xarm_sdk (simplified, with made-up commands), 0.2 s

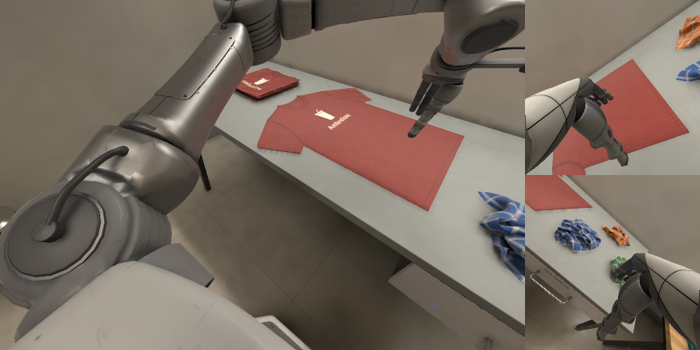R 370 -564 980, 0 0 -100, 100 0 0, 104, tips 9 -10 133, 25 112 135, 7 113 135, -11 113 131. L 673 -3 1011, 0 0 -100, -100 0 0, 104, tips 9 10 133, 25 -112 135, 7 -113 135, -11 -113 131. Base. Head 37 46. Camera 118 46 1256, 55 42 -72, 60 -80 0
right.set_servo_cartesian([370.0, -564.0, 980.4, -179.9, -0.1, 90.0])
right.set_gripper_position(850)
right.move_thumb(8.8, -9.9, 133.1)
right.move_index(24.9, 112.2, 134.9)
right.move_middle(6.5, 112.7, 135.3)
right.move_ring(-11.4, 113.1, 131.4)
left.set_servo_cartesian([673.4, -2.8, 1010.9, 179.8, 0.1, -90.0])
left.set_gripper_position(850)
left.move_thumb(8.8, 9.9, 133.1)
left.move_index(24.9, -112.5, 134.8)
left.move_middle(6.5, -112.6, 135.3)
left.move_ring(-11.4, -113.2, 131.3)
base.move(0.0, 0.0, 0.0)
head.move(37.1, 45.7)

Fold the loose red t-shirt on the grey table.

right.set_servo_cartesian([370.4, -564.2, 999.1, -179.9, -0.1, 90.0])
left.set_servo_cartesian([673.8, -3.1, 1030.0, 179.9, 0.1, -90.0])
